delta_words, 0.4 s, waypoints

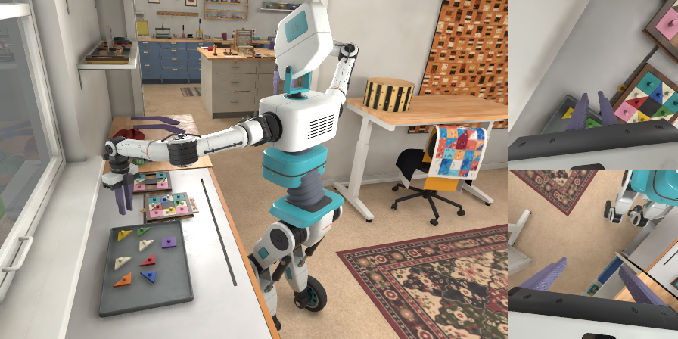R 181 406 1807, 0 100 0, -70 0 -72, 128. L -453 727 1096, 0 100 0, 48 0 88, 25. Base. Camera 786, 2 44 90, 100 -5 0

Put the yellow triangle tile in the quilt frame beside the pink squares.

R right 0 L right 15 down 7 near 87 tipaway 0 B500500500
